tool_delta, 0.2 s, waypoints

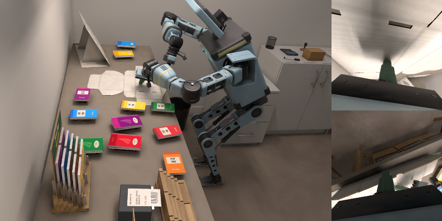R 83 818 1738, -22 93 -31, 14 -28 -95, 0. L -68 864 1676, -27 79 55, -96 -22 -15, 0. Base. Camera 882, 6 53 84, 99 -10 0

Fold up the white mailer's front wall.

R466499503490517504500 L508496511502502499500 B500500500
